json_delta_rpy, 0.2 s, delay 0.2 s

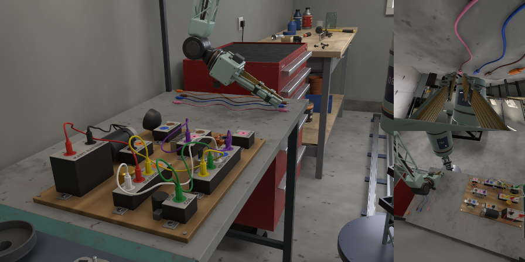R 508 -142 43, -71 45 -54, -53 -85 -1, 22. Base. Camera 1008 1030 397, -17 -92 -34, -98 20 -5

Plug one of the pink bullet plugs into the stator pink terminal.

{"arm": {"position": {"x": -1.9, "y": 1.4, "z": -4.0}}}
